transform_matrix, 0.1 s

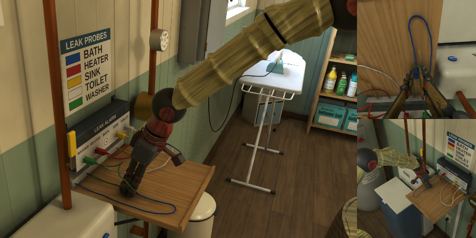R 723 7 31, 35 -5 -94, 14 99 0, 14. Camera 456 694 589, 19 -88 -43, -97 -25 7
matrix: -0.928 0.138 0.346 0.723 0.128 0.990 -0.052 0.007 -0.350 -0.004 -0.937 0.031; gripper: 0.014

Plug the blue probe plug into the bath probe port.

matrix: -0.928 0.138 0.345 0.727 0.129 0.990 -0.050 -0.009 -0.348 -0.002 -0.937 0.064; gripper: 0.000
